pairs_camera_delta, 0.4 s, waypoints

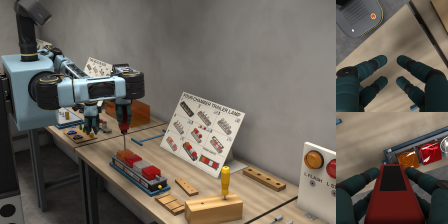R -198 37 1717, 1 95 31, 28 30 -91, 34, tips 19 -25 130, 19 26 131, -19 26 131, -19 -25 130. L -365 89 1870, 1 94 33, 6 -33 94, 13, tips 18 14 131, 19 -15 131, -19 -14 131, -19 15 131. Base. Camera 1666, -1 -94 -33

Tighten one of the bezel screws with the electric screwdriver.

R: position x=+0 y=+4 z=+2 rotation rx=+0.0 ry=+0.0 rz=-0.1 grip=-14 thumb thumb_x=+0 thumb_y=+33 thumb_z=-16 index index_x=+1 index_y=-50 index_z=-35 middle middle_x=+1 middle_y=-50 middle_z=-35 ring ring_x=+1 ring_y=+49 ring_z=-34 | L: position x=+0 y=+0 z=+0 rotation rx=+0.3 ry=-0.3 rz=+0.7 grip=-1 thumb thumb_x=+0 thumb_y=+1 thumb_z=+0 index index_x=+0 index_y=+0 index_z=+0 middle middle_x=+0 middle_y=+0 middle_z=+0 ring ring_x=+0 ring_y=-1 ring_z=+0 | base forward=+0 left=+0 turn_left=+0.0
